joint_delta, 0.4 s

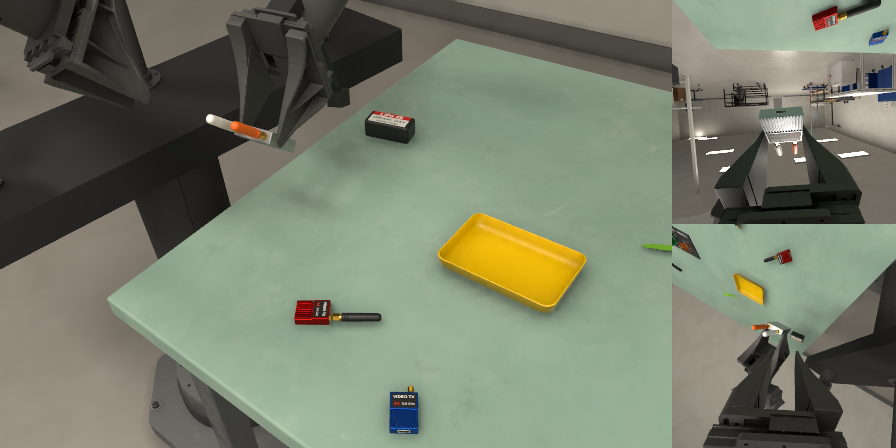R joints 10 1 88 68 49 -95, 403 -160 275, 17 70 -69, -87 -22 -44, 30. L joints 32 14 112 -11 54 -12, 434 -41 191, 32 -89 -34, 94 35 -4, 45. Camera 957 -336 566, -61 44 -66, 64 76 -9

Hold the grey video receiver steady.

R506455564525474335500 L509457550538432304490
